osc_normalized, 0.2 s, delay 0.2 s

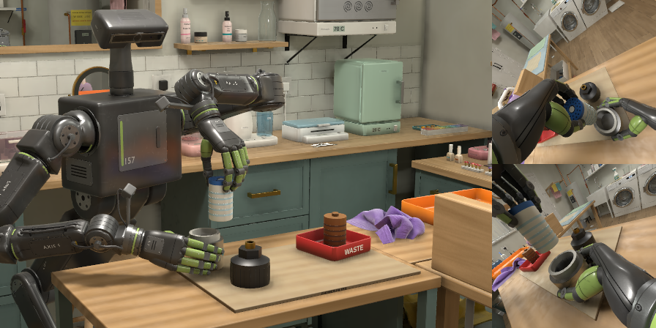R 457 -147 47, 16 92 -37, 99 -14 8, 75, tips 22 5 125, 22 97 127, 6 93 125, -12 91 121, -28 93 108. L 482 -122 198, -1 -1 -100, -100 9 1, 44, tips 16 -19 124, 23 -76 126, 4 -78 126, -12 -69 121, -27 -71 109. Base. Camera 1670 -1364 600, -65 73 -21, 75 67 0

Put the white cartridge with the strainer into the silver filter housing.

[0.000, 0.000, 0.000, 0.000, 0.000, 0.000, -0.26, 0.000, 0.000, 0.000, 0.000, 0.000, 0.000, 0.000, 0.000, 0.000, 0.000, 0.000, 0.000, 0.000, 0.000, 0.000, -0.041, -0.037, -0.002, -0.004, 0.002, -0.050, 0.40, 0.000, 0.000, 0.000, 0.000, 0.000, 0.000, 0.000, 0.000, 0.000, 0.000, 0.000, 0.000, 0.000, 0.000, 0.000, 0.000, 0.000, 0.000]
